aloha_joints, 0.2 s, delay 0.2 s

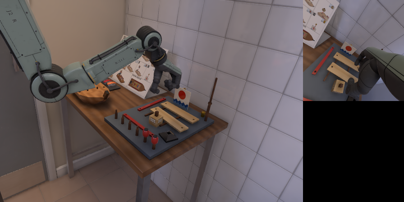R joints -1 10 110 8 -84 -12, 612 62 1006, 0 0 -100, 96 27 0, 33, tips 21 20 132, 21 92 134, 8 53 90, -13 48 80. Torso joints 780. Base. Camera 230 -644 1372, 37 80 -46, 92 -37 10
[-0.025, 0.166, 1.926, 0.145, -1.466, -0.214, 0.28, 0.021, 0.020, 0.132, 0.021, 0.092, 0.134, 0.008, 0.053, 0.090, -0.013, 0.048, 0.080, 0.780, 0.000, 0.000, 0.000]

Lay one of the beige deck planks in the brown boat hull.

[-0.045, 0.139, 1.848, 0.137, -1.352, -0.215, 0.28, 0.021, 0.020, 0.132, 0.021, 0.092, 0.134, 0.008, 0.052, 0.090, -0.013, 0.048, 0.080, 0.780, 0.000, 0.000, 0.000]
